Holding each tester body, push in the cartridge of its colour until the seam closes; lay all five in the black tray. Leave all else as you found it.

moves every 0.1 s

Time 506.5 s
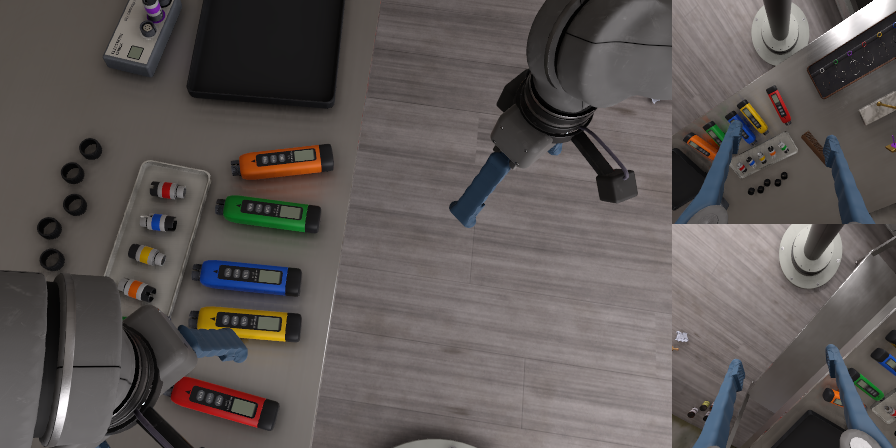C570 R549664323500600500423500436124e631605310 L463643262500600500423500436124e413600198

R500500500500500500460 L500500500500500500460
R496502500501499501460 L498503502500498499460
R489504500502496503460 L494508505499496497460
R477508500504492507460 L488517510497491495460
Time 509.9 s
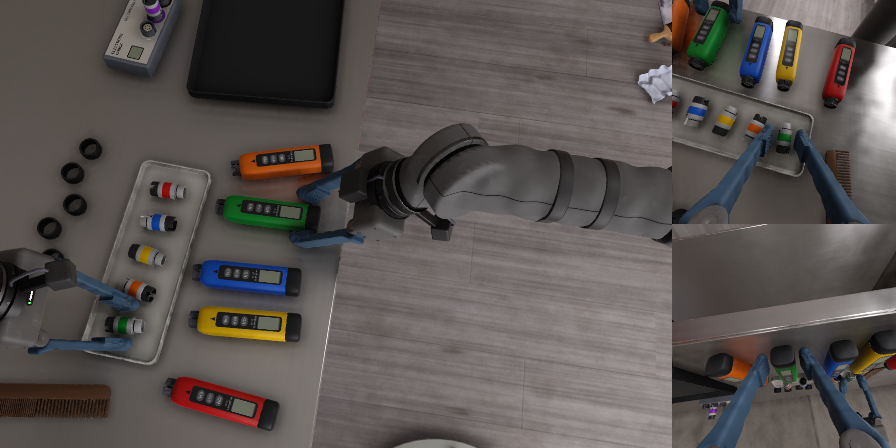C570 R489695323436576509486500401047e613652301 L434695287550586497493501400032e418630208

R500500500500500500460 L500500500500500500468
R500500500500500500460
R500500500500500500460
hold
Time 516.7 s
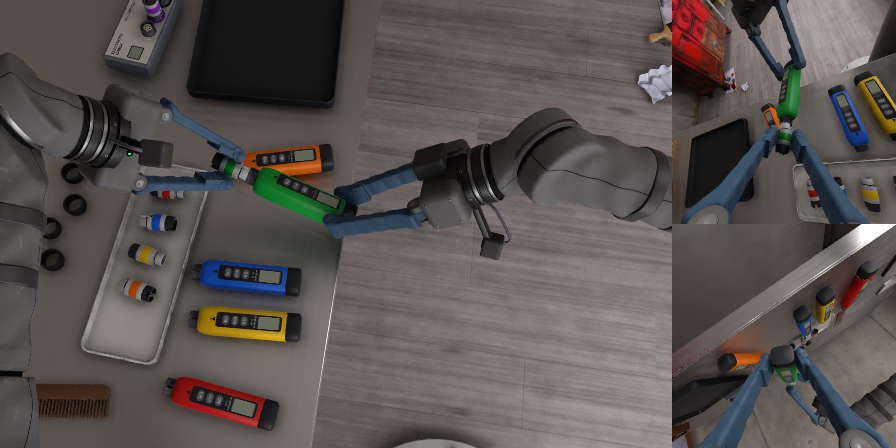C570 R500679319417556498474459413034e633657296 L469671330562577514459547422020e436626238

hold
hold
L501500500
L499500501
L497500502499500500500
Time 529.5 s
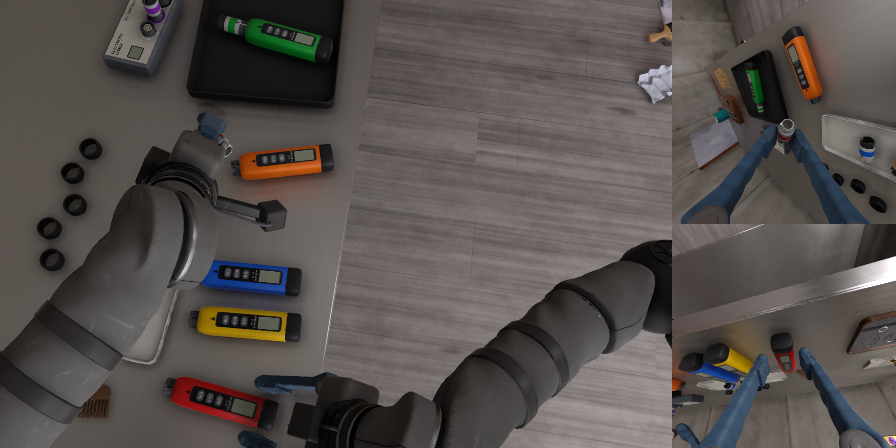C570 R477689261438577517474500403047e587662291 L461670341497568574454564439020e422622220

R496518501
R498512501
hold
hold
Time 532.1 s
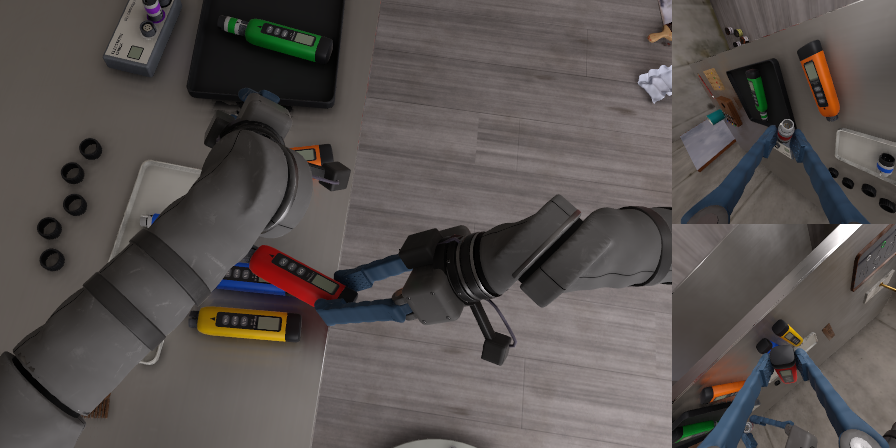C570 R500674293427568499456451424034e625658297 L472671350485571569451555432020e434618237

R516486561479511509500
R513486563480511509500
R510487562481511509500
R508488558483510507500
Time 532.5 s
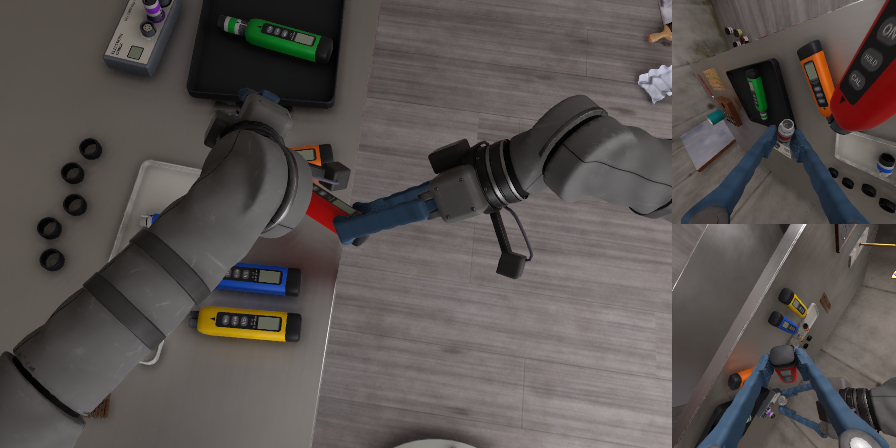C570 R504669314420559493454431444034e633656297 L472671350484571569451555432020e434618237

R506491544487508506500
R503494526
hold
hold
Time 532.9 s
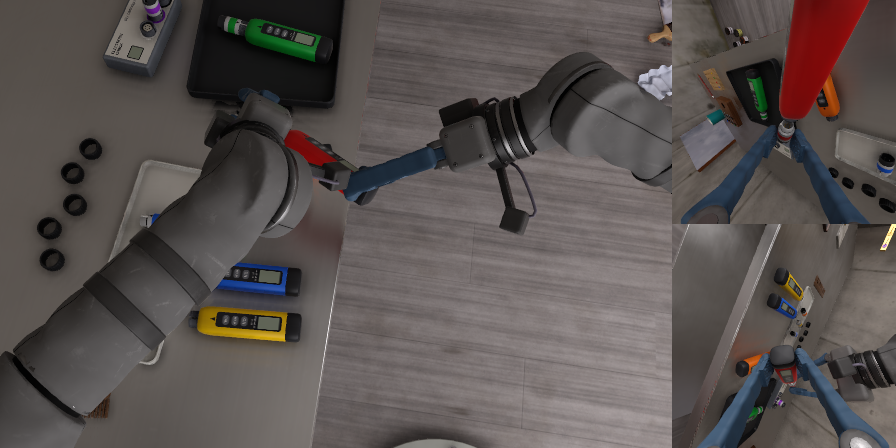C570 R506667323417555492454425453034e633655297 L472671350484571569451555432020e434618237

hold
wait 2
L502500499500500501500
L504500498
L507500497500501501500
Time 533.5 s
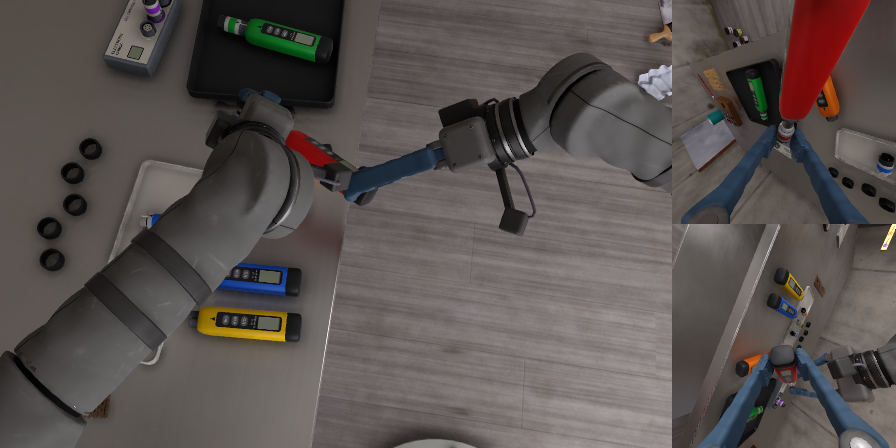C570 R505667323417555493454425453034e633655297 L473671350484570569451555433020e434618237

L508500496
L507500496
L506500496
L504500497
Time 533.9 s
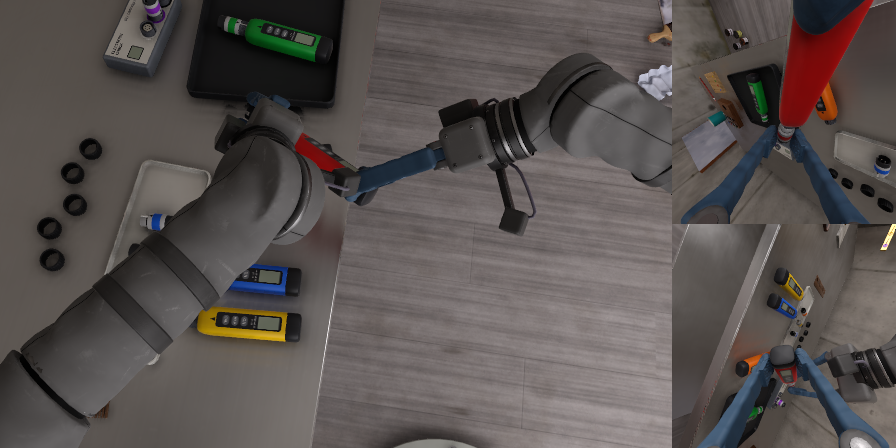C570 R505667323417555493454425453034e633655297 L475671348484570569450555433020e434618237

L503500497
L503500498
L503500498
L502500498498500502500
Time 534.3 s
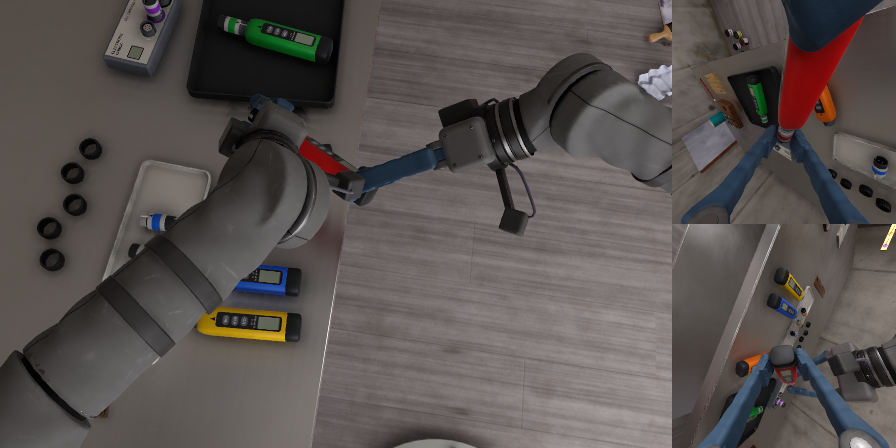C570 R505667323417555493454425453034e633655297 L476671347484570569450555433020e434617237

L501499498497500503500
L501499499500500500500
L501499499505500496500
L501500499504500496500
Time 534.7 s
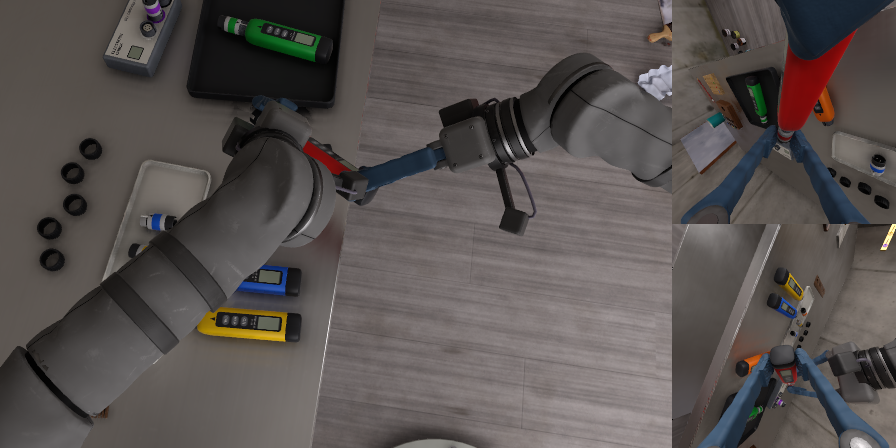C570 R506667323417555493454425453034e633655297 L476671347483571568449553432020e434617237

L502499498501500499500
L502499499498500502500
hold
L501500499
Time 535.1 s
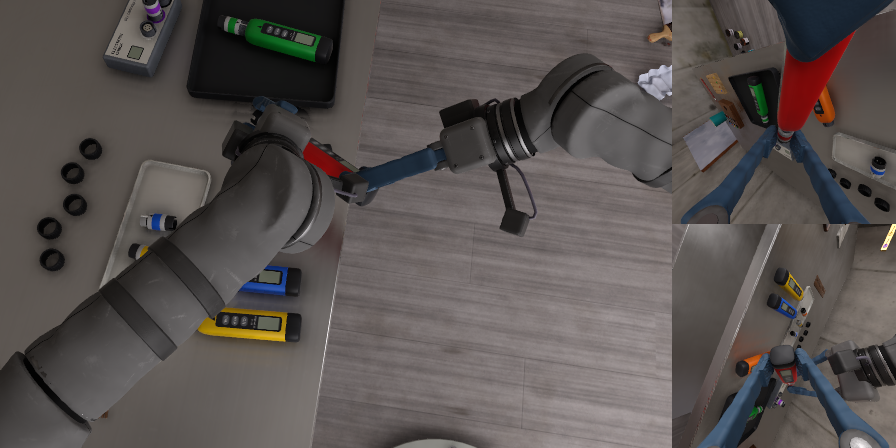C570 R506667323417555493454425453034e634655297 L477670347484570569450555433020e434617237

hold
hold
R499500501 L504500499
R499499502 L506501498500501499500
R499499503 L508501497
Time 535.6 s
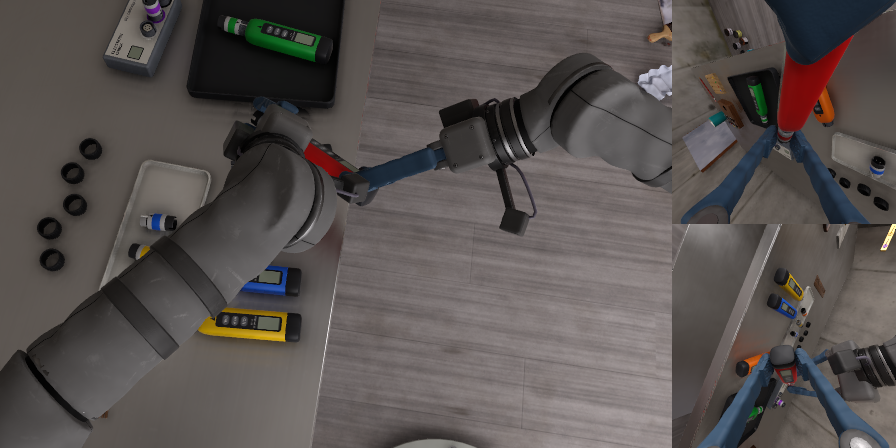C570 R506667323417556493454425453034e634655297 L477671347484570569450555433020e434617237

R499498503500501501500 L510501496499502499500
R498498504 L511501495
R497498504 L512501494499502499500
L511502495
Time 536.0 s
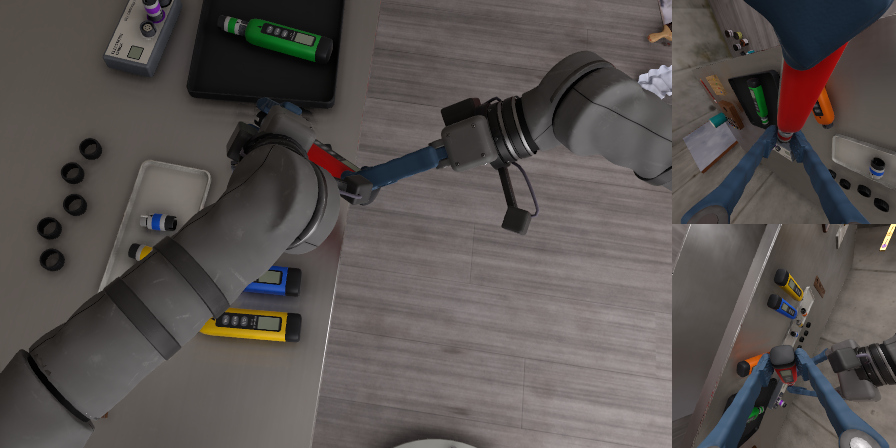C570 R506667323417556492454424454034e634654298 L478671346484570569450555433020e434617238

R496498505 L511502495499502498500
hold
L510501495499502499500
R496499502 L505500496
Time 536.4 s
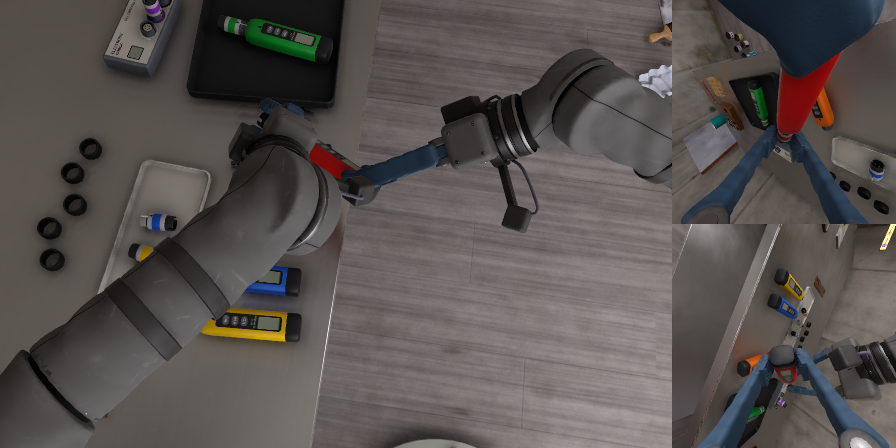C570 R506667324418556492453425454034e634654298 L479671346485571569450555433020e434617238

R497500501 L502500497500500500500
R497501500501500501500 L499499499
R498501499 L496499500500499501500
R498501498 L496498500
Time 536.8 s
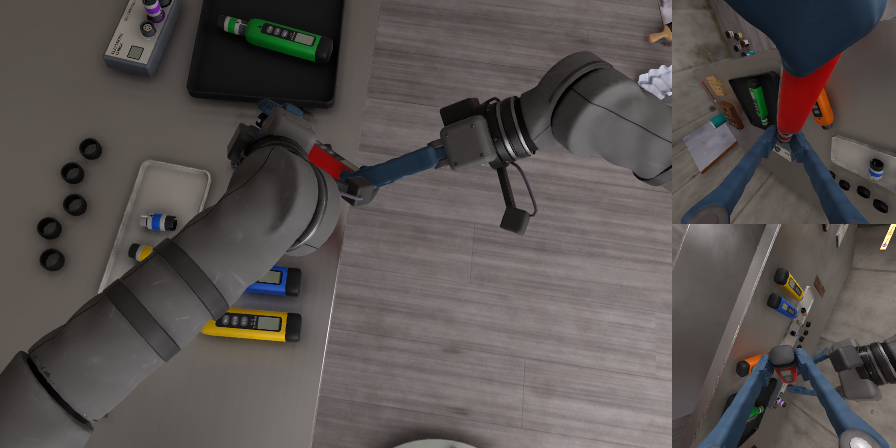C570 R506667323417555492454424454034e634655297 L478671346485570569450555433020e434617237

hold
hold
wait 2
L499499501500499500514
hold
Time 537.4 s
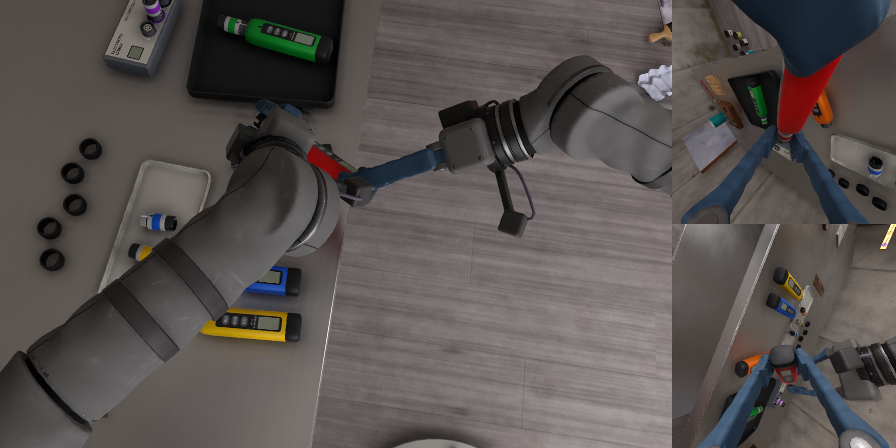C570 R505667323417555493454424453034e634655297 L478670346484570569450555433020e434617237

hold
hold
hold
hold
R502500499 L497498500
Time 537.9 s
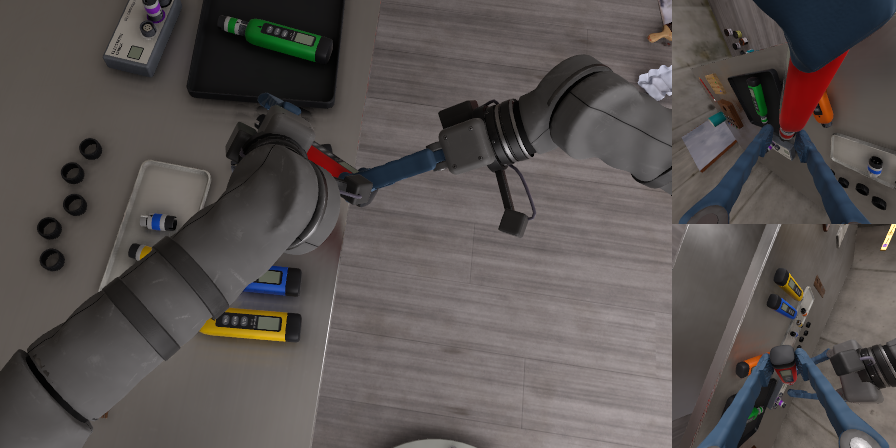C570 R505667323417555493454425454034e634655297 L478670346483570569450555432034e434617237

R504499497500499500500 L493495500
R505501500502499499500 L486492499499499501500
R504503506505497498500 L478491496497497501500
R500507518510495496500 L472497490494494503500
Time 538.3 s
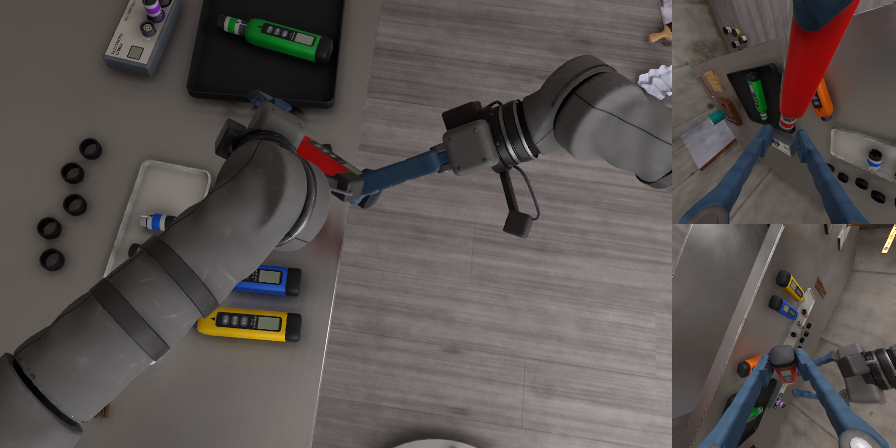C570 R507668323418556493454426451034e634655297 L474668346482571568451554431034e433615236

R494511530514493494500 L469507484490490505500
R489513539518492492500 L470515479486487506500e506480507
R486514544520492491500 L470519477484485507500e511478512
R486514546520492491500 L470519475484484507500e513475514
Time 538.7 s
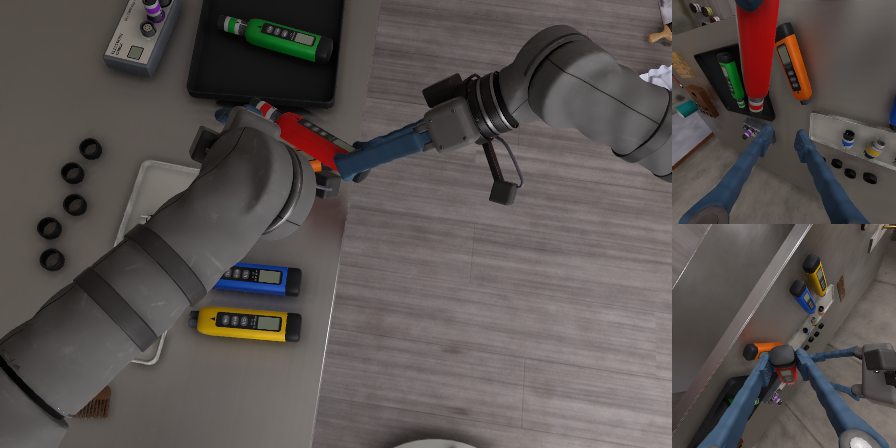C570 R504672334423564496454440435034e626652301 L464672339470578555458541419034e434609237

R485515546520491491500 L470519474484483508500e516476515
R485515547520491491500 L470519475484484508500e517481515
R485515547521491491500 L470519475484484508500
R486514546521492492500 L470519475484484507500
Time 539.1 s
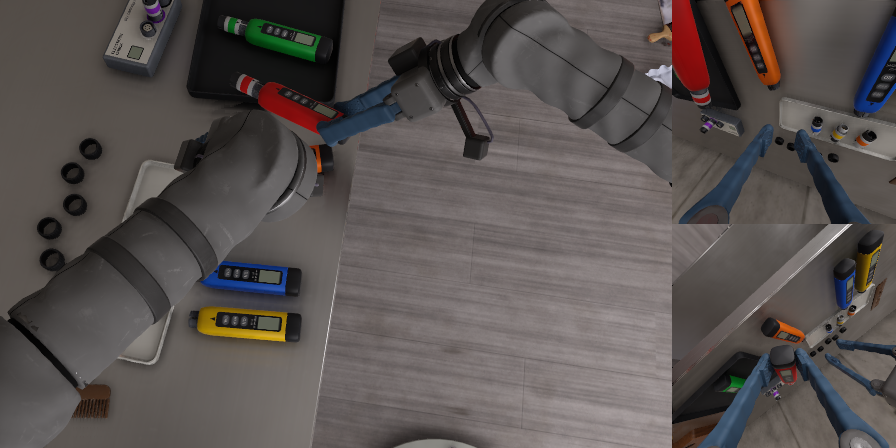C570 R499676348429571502456458420034e613647304 L455677332456582536469524408034e439603242

R486515546521492492500 L472519475484484507500
R486514546520492492500 L475516478486486506500
R485514546520492492500 L480513482489489505500
R487512541518493493500 L487509488493493504500
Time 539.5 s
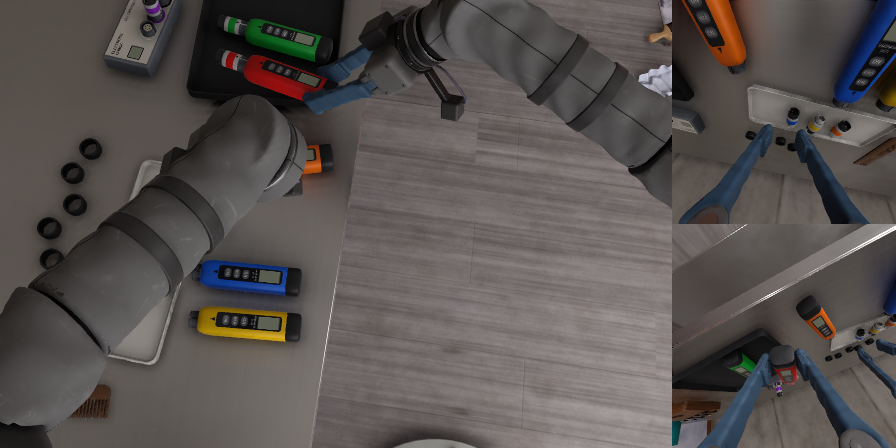C570 R494682365436576512464484408034e599643304 L444684323445583511486504401034e444603246

R490510532515495494500 L493505494496496502500
R494506521510497496500
R497503511
hold
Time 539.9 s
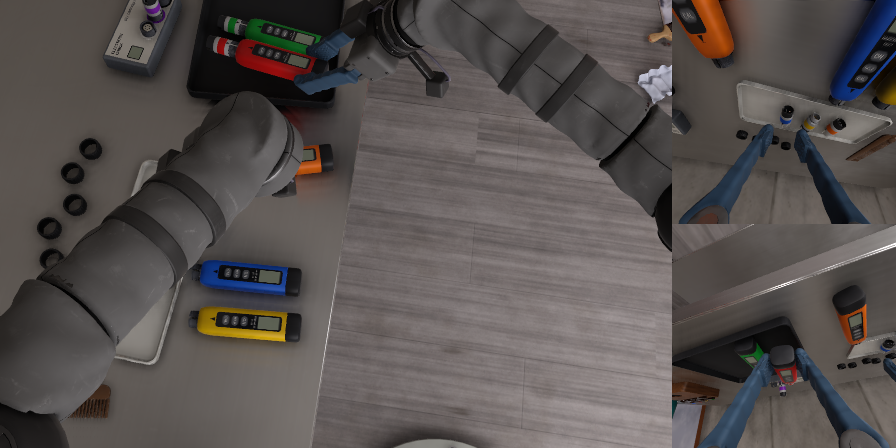C570 R491684374440577519468499405034e590639303 L443685322443582506490500401034e445603247

R500500501501500500500
hold
hold
R500504503 L499505500
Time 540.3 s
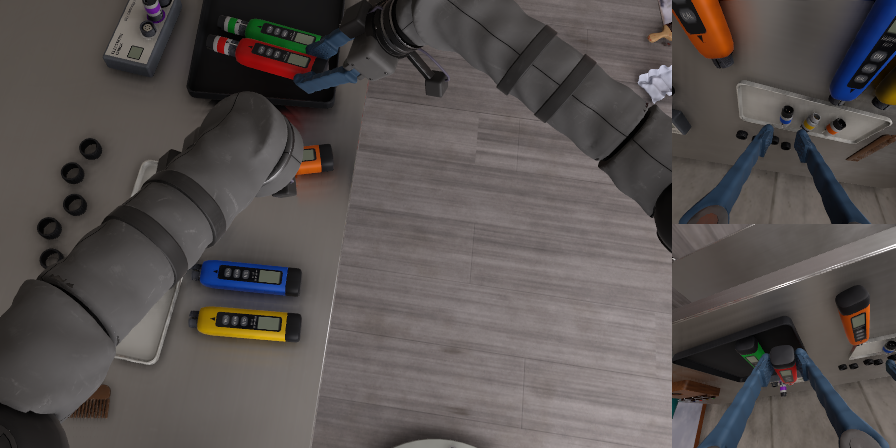C570 R491685374440577520468500405034e590639303 L443685322443582506490500401034e445603247

R500510505501501501500 L498512500
R500518508 L496522500
R500524510502501501500 L496527500500501500500
R501522513503500500500 L496524500
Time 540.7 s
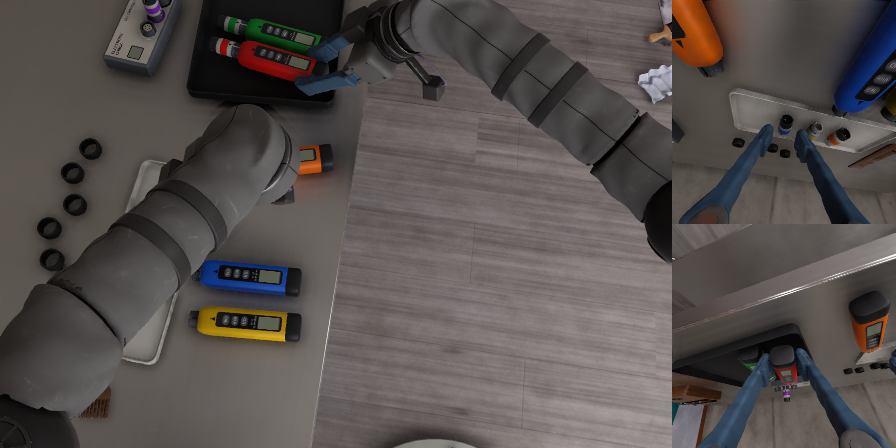C570 R491691377439577521468501405034e588640302 L442692322443582506489500401034e445607248

R501516517505500499500 L497517500
R502508520507501498500
R502503522509501497500
R502501522510501497500
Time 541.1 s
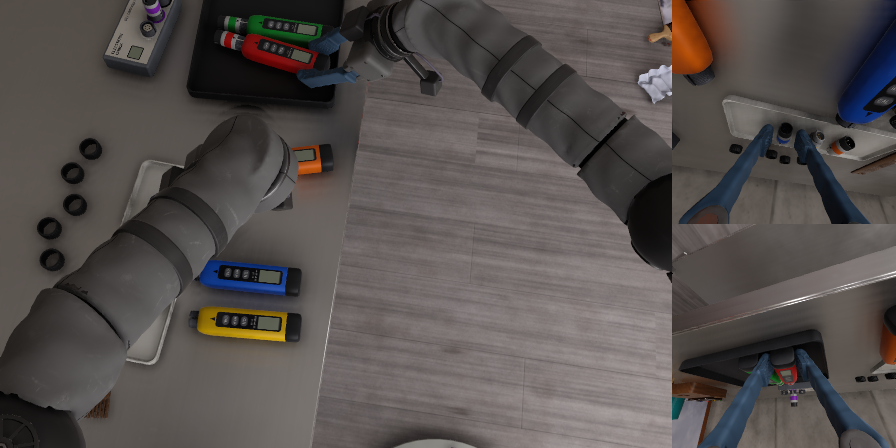C570 R492694383441576527468509406034e583639301 L441695322443582507489500401034e445609248

R502500522510500497500
R502499520508500498500
R501499516506500498500 L500500500
R501500510
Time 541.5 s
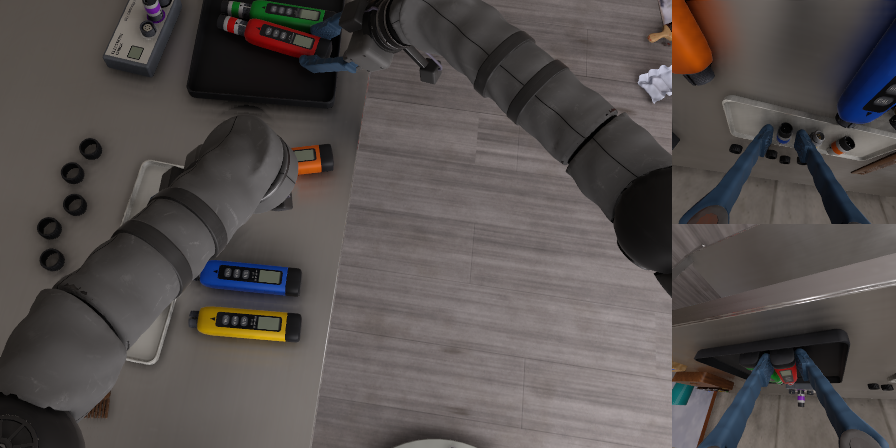C570 R492694390443575534468518407034e578635300 L441695322443582507489500401034e445609248

hold
hold
R500500501501500500500
hold
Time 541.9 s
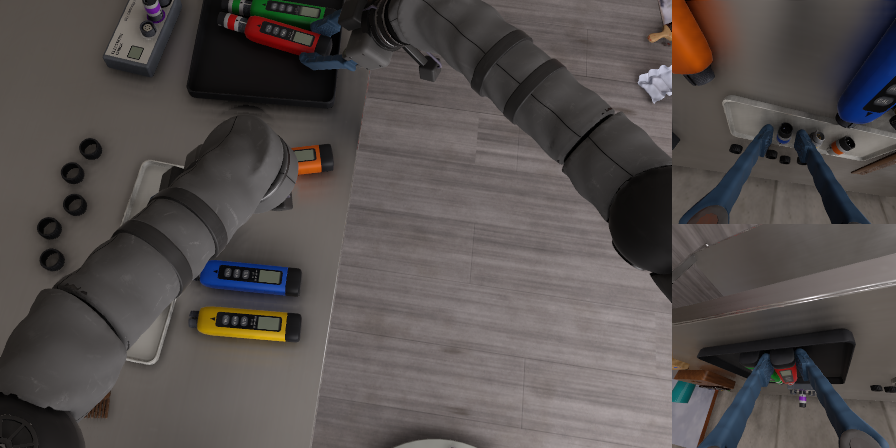C570 R492694390444575535468519407034e576634300 L441695322443582507489500401034e445609248

hold
hold
R500500500500500500510 L500500500500500500466
R500500500500500500506
hold
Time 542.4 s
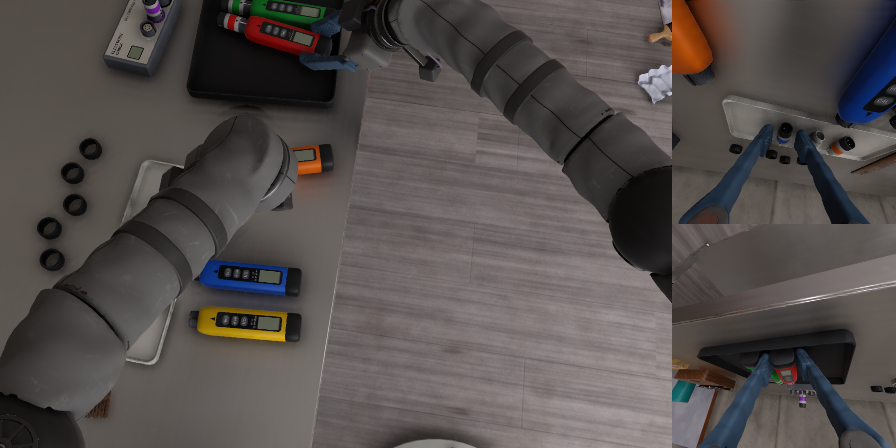C570 R492694391444575535468519407034e576634300 L441695322443582507489500401034e445609248

hold
hold
hold
hold
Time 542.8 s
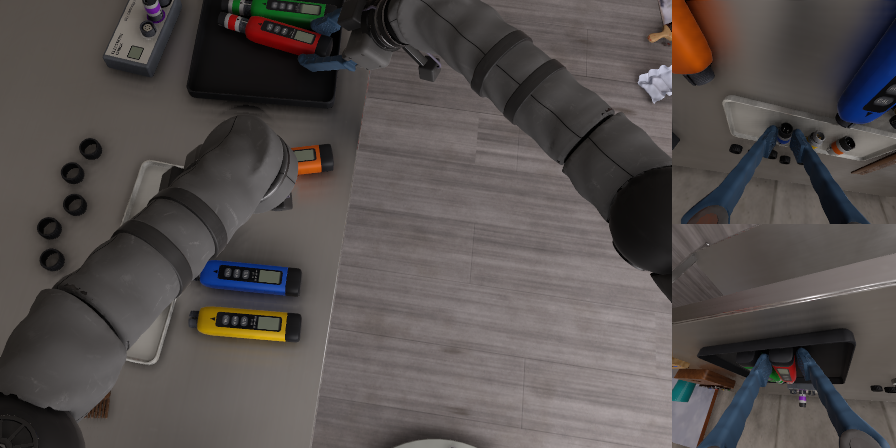C570 R492694391444575535468519407040e576634300 L441695322443582507489500401020e445609248

hold
R501497500 L501497500
R502491499 L502491500
R503481497 L504482499
R505471493 L506473499499502500500
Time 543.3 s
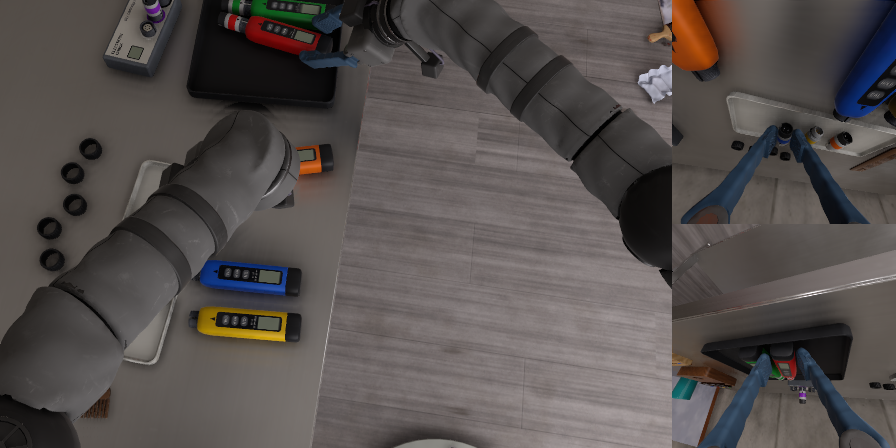C570 R493691390444575535468519407040e579635301 L442693322443582507489500401020e445608248

R504469482499499500500 L508471498499506500500
R502476467497498500500 L510474497498512500500
R498487450496496499500e539516506 L511482496498517500500
R494495437495495499500e536517503 L511487496497521499500
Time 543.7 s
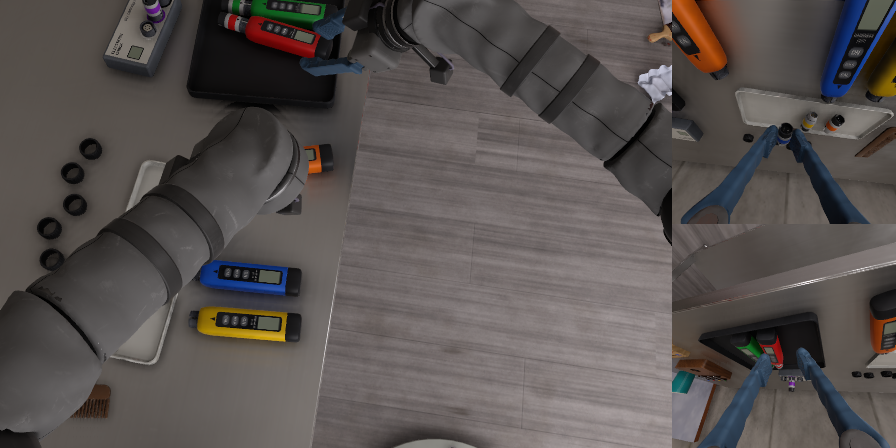C570 R493682379444576532470518406040e592639304 L445684321444582513475499403020e443601245

R493500431495494499500 L510489495497522499500
R492502428494494499500 L511490495497523499500e481493481
R492502428494494499500 L511490495498523499500
R492502427494494499500 L511491495498524499500
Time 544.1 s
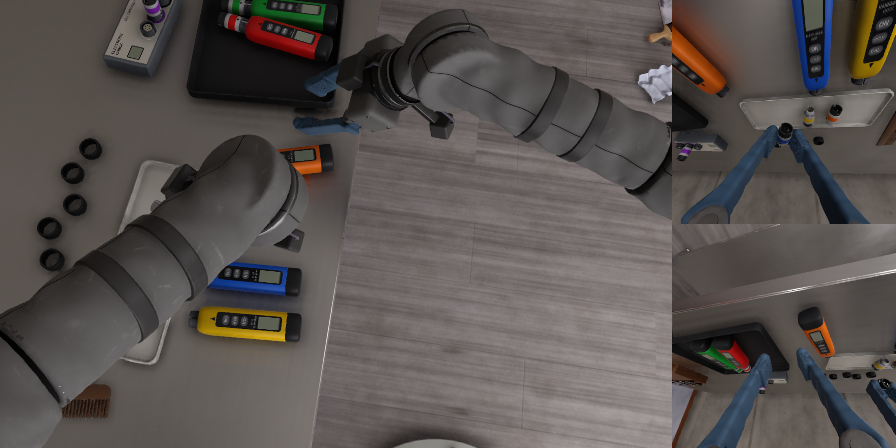C570 R491682355443578525476513404040e602645304 L449680319451583525450496414020e437598239

R491502427494494499500 L511490495498524499500
R492502427494495499500 L512491494497524499500
R491502427494495499500 L512490495497523499500
R492502427494494498500 L512491494497523499500
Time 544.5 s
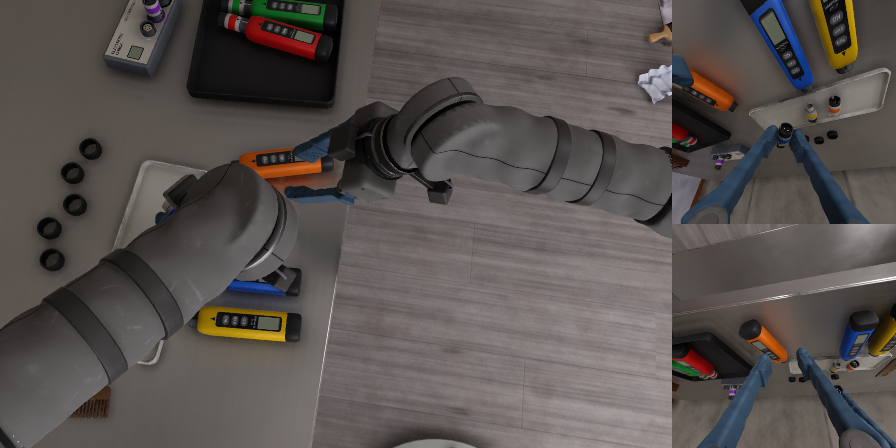C570 R488683330442580517481508402040e606648303 L453677317460585535428494431020e431595232

R492502428494494498500 L512491494497523499500
R492502429494494499500 L512491494498524499500
R492502436494495499500 L512490495498524499500
R494501449495496499500 L512491494498523499500
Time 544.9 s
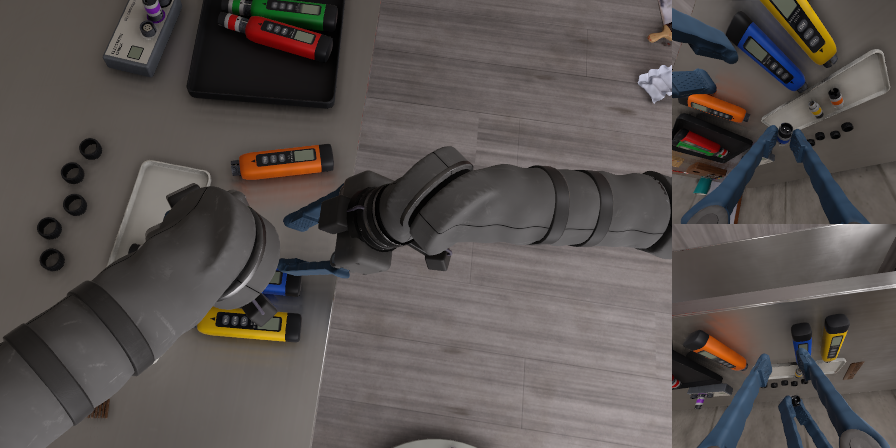C570 R486684310443581510487503401040e605651301 L456674316470586542413494451020e427594226

R495500466 L511491495498521499500
R498500483498498499500 L508493496498516499500
L505495498499511499500
hold
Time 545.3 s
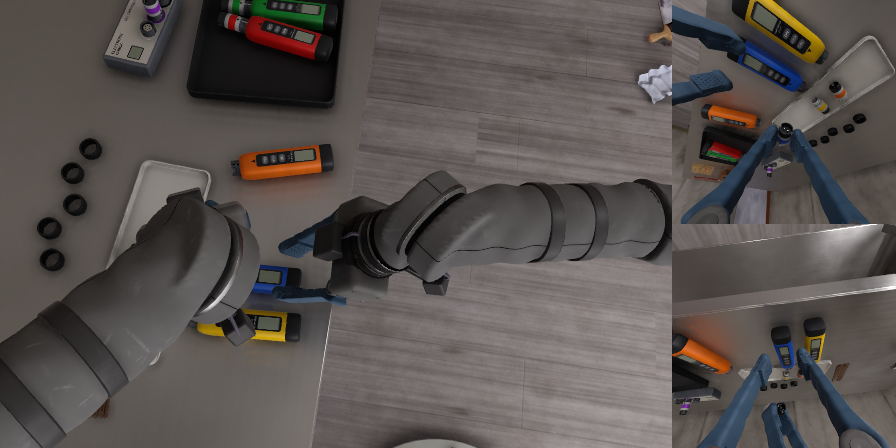C570 R485684301443582506489500401040e603651301 L460671314480587545404494471020e424593221

hold
R500500500
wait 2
R499506500500500500504
R497513500
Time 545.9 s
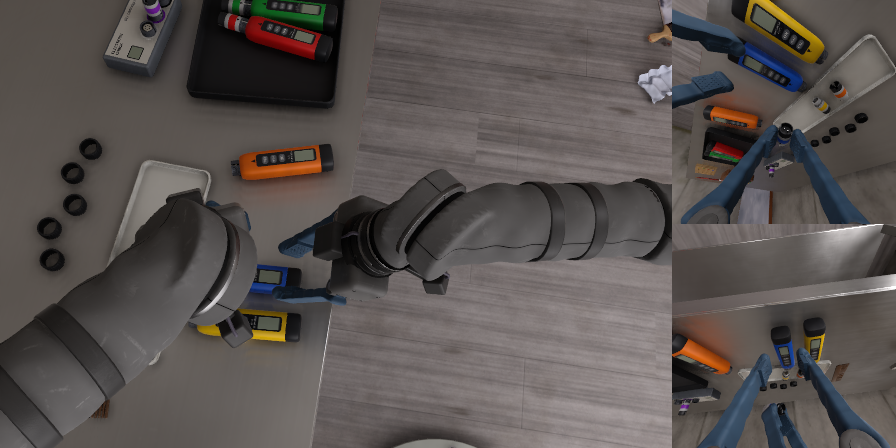C570 R485684301443582506489500401040e603651301 L460671314481587546404494472020e423593220

R496524500
R495529500500500501500
R495528500
R496522500
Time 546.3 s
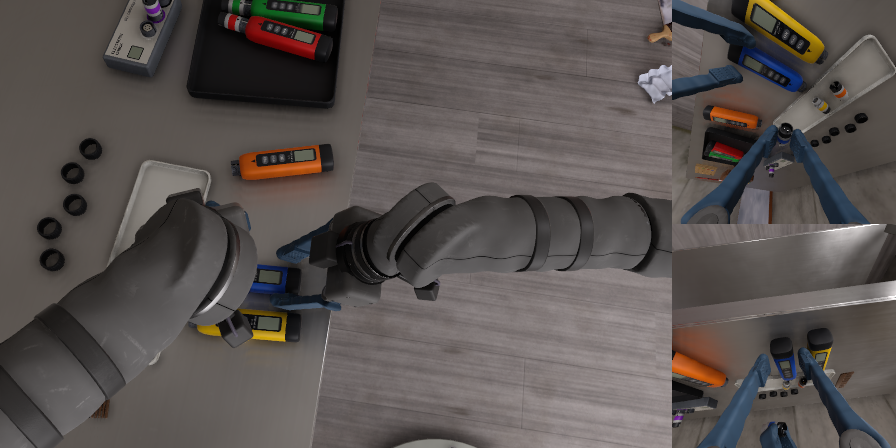C570 R484692301443582506489500401044e603656298 L460671314481587546404494472020e423593220

R497513500
hold
hold
hold
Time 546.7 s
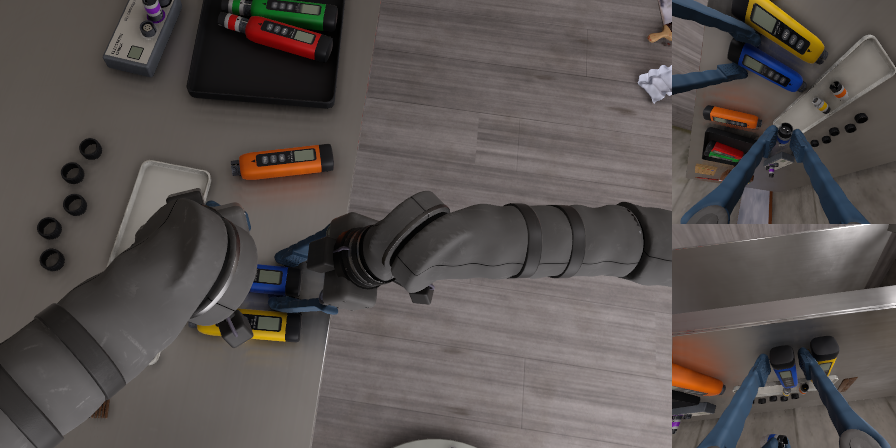C570 R483696301443582506489500401044e603658297 L460671314481587546404494472020e423593220

R500500500500500500460
R500500500500500500460
R500500500500500500460
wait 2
R500500500500500500465
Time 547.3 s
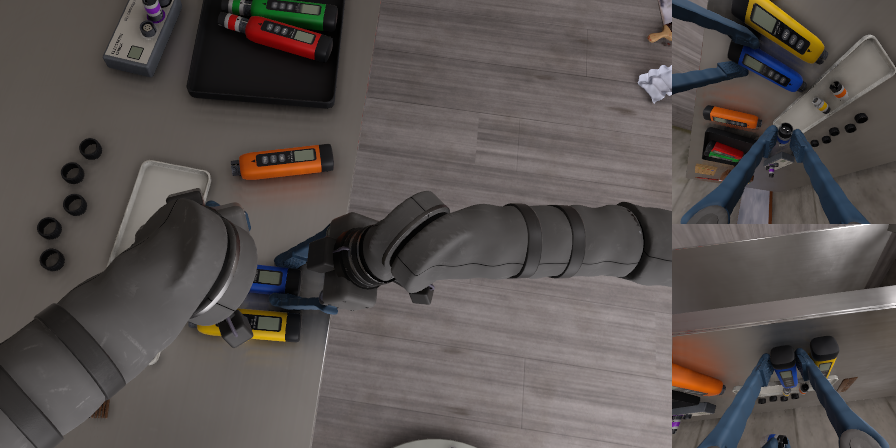C570 R483696301443582506489500401034e603658297 L460671314481587546404494472020e423593220

R500499500 L501500499
R501494500 L504500496499503500500
R503487500 L509500492499507500500
R505475501 L517500486499514500500
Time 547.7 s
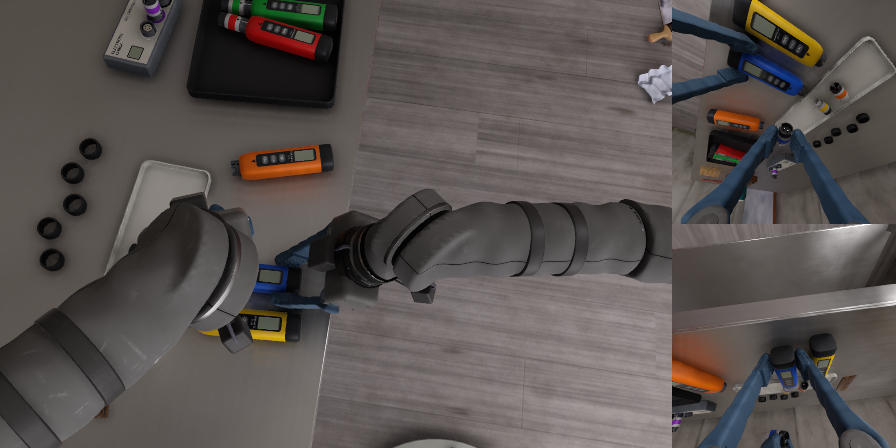C570 R483693301443582506489500401034e603657298 L461671313483587546403494476020e423593219

R507468503501498500500 L524500481499519500500
R510470509502494502500 L530500478498523499500
R513478516503488503500 L531499476498524499500
R516488524504484505500 L532499476497525499500
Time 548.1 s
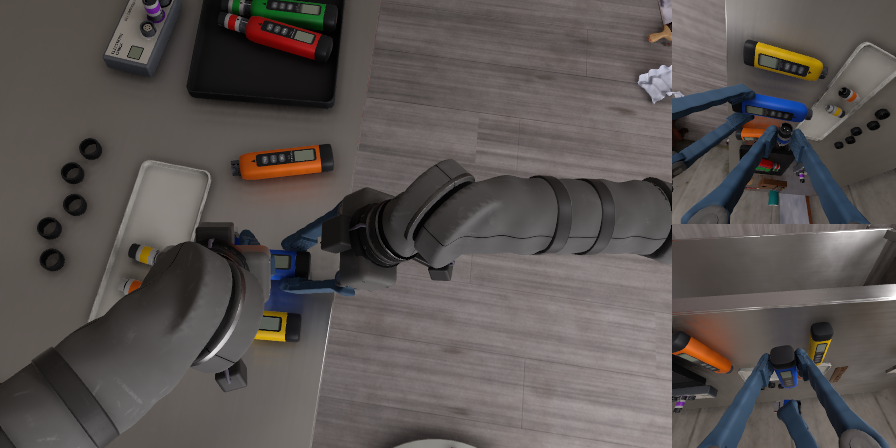C570 R487684305441580503498502400034e606652301 L471671305495588547400494502020e421593215

R516493528505480507500 L532499475498525499500
R517497529506479507500 L531500475497524499500
R517498529506478507500 L531500476498523499500
R516497528507479507500 L528500482498521499500
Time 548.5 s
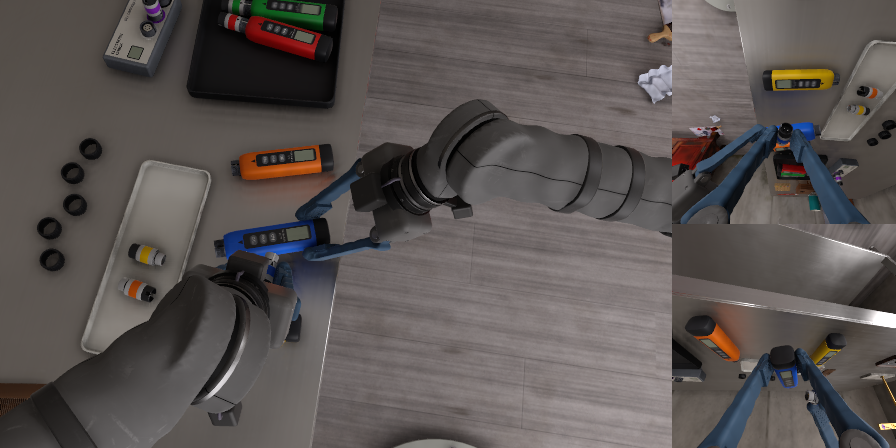C570 R492683313436576494519508402034e614652301 L480671298507589545404494526020e419593211

R515497526507479508500 L525501489498517499500
R514496524507479508500 L518502499499511499500
R513496522507478507500 L512502504
R512496519507478507500 L506501506
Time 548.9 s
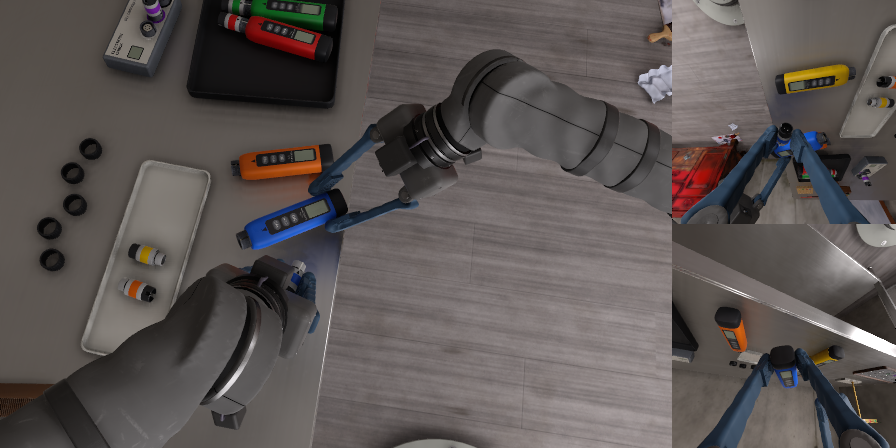C570 R497682322432571482544520412034e617652301 L488672296515590542409496542020e419593212

R511496517507478507500
R510495515506479507500
R509494513506479507500
R508494511506478507500
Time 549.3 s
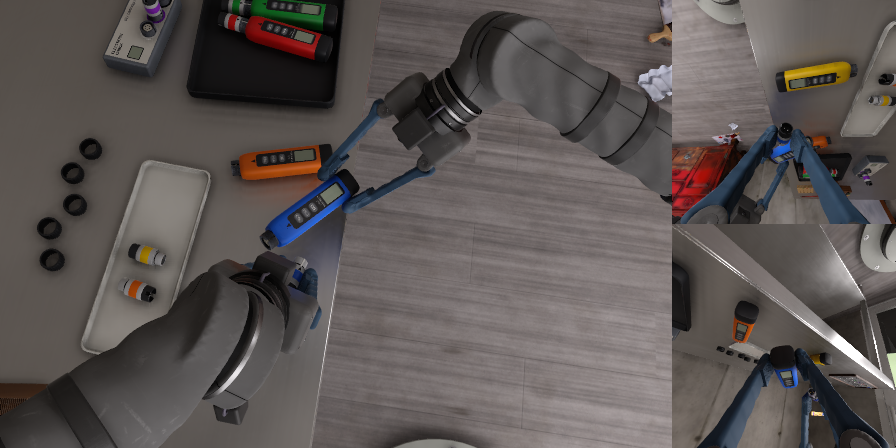C570 R501680327432567469562530428034e614651302 L488672297515590542409496541020e420593213

R507494509507478507500
R507494508507478507500
R506494506507479506500
R505494505505483505500
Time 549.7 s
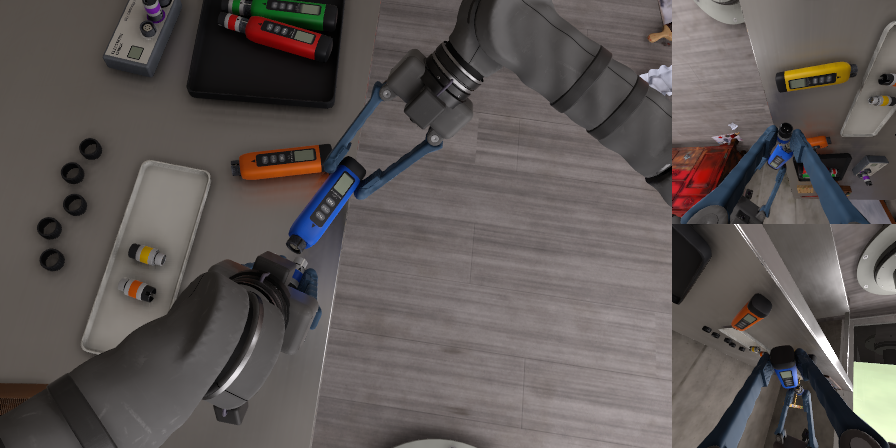C570 R503678330437565458576541449034e607648303 L488672297515590542409496541020e420593213

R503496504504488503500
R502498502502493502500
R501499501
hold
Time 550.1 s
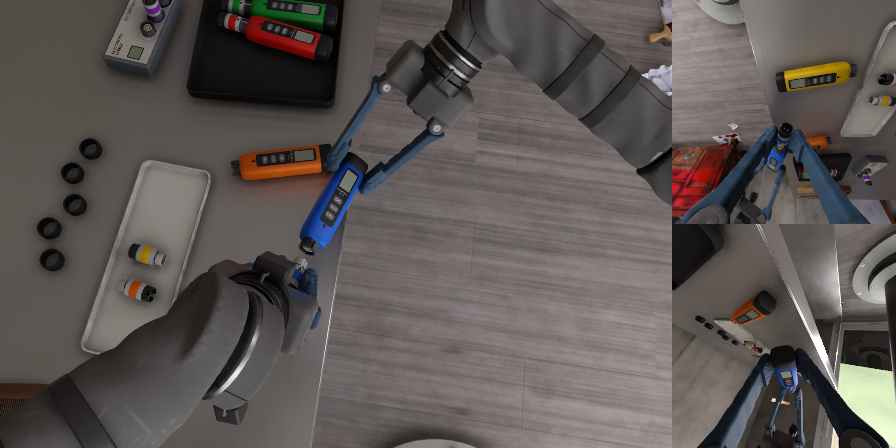C570 R504677331439564454579543456034e603646304 L488672297515590542409496541020e420593213

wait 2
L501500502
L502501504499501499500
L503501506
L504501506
